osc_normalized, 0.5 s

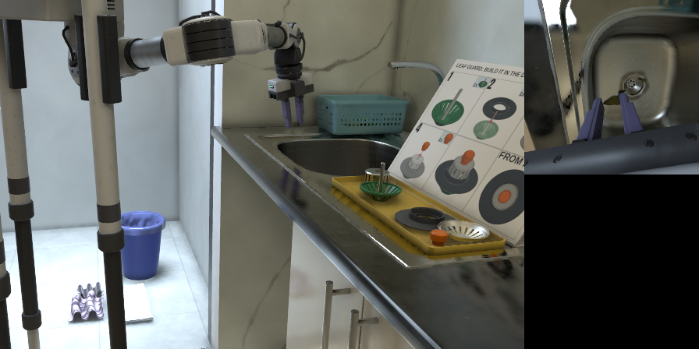R 610 -333 931, 16 -8 -98, 87 -47 18, 25. Base. Camera -650 -1031 1196, 81 51 -28, 54 -84 4

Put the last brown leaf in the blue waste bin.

[-0.097, 0.768, 0.001, 0.148, 0.010, -0.017, 0.61, 0.000, 0.000, 0.000]
